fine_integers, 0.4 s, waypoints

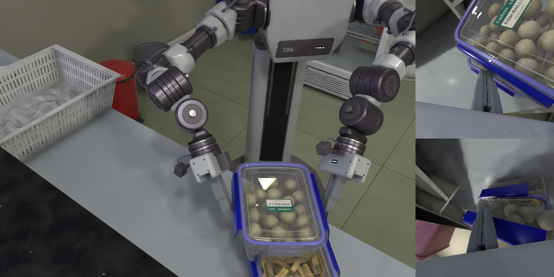R 715 -339 160, 68 28 -68, -73 40 -56, 0. L 739 -134 159, 58 -43 -69, -81 -25 -53, 0. Camera 1286 -456 863, -76 9 -64, 12 99 0
71537,-33891,16008,-13738,18807,-2374,0,73944,-13390,15881,-21025,18801,-12056,0

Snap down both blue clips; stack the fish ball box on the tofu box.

75641,-29755,15913,-14314,18003,-1815,0,76141,-12292,15866,-21410,18150,-12364,2
